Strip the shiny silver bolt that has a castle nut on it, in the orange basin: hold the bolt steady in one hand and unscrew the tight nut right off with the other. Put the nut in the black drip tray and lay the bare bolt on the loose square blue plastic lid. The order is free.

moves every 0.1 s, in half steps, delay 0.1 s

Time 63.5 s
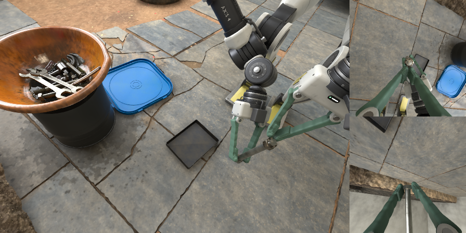C557 R559625294486567427598521500023e516535392 L566590298479598493417486554000e626495248

hold
hold
hold
hold
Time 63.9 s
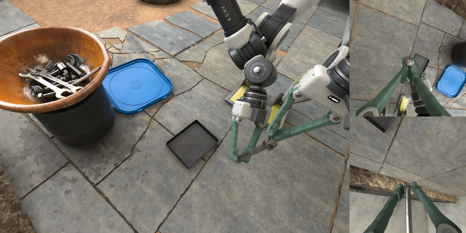C557 R559625294486567427598521500023e516535392 L566590298479598493417486554000e626495248

hold
hold
hold
hold
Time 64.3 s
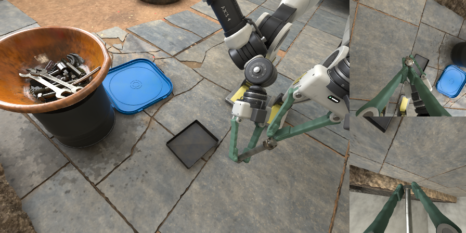C557 R559625294486567427598521500023e516535392 L566590298479598493417486554000e626495248

hold
hold
hold
hold
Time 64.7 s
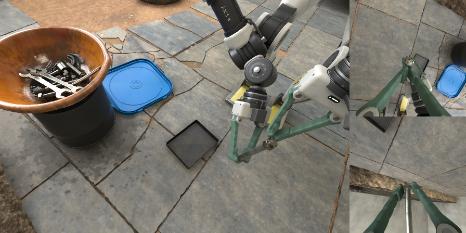C557 R558625294486567427598521500023e516535392 L566590298479598493417486554000e626495248

hold
hold
hold
hold
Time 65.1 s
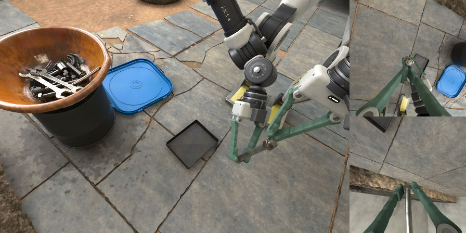C557 R558625294486567427598521500023e516535392 L566590298479598493417486554000e626495248

hold
hold
hold
hold
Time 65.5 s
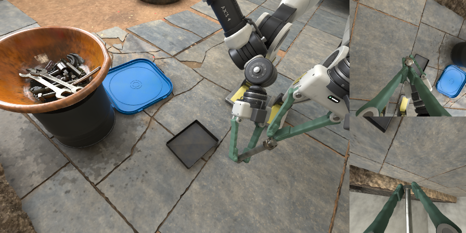C557 R558625294486567427598521500023e516535392 L566590298479598493417486554000e626495248

hold
hold
hold
hold
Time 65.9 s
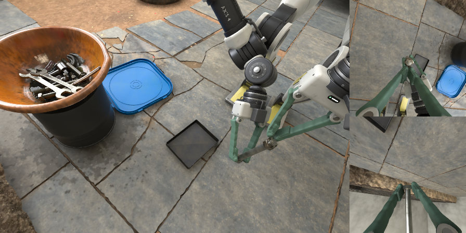C557 R558625294486567427598521500023e516535392 L566590298479598493417486554000e626495248

hold
hold
hold
hold
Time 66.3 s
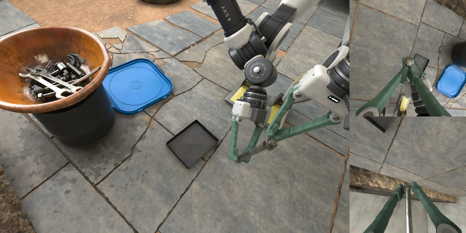C557 R558625294486567427598521500023e516535392 L566590298479598493417486554000e626495248

hold
hold
hold
hold
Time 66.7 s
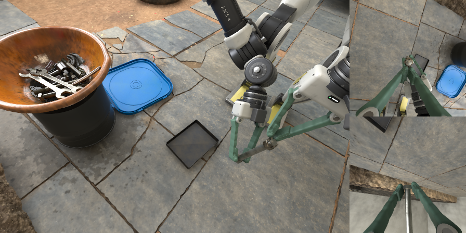C557 R559625294486567427598521500023e516535392 L566590298479598493417486554000e626495248

hold
hold
hold
hold
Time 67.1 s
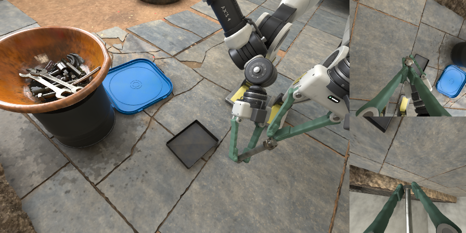C557 R559625294486567427598521500023e516535392 L566590298479598493417486554000e626495248

hold
hold
hold
hold
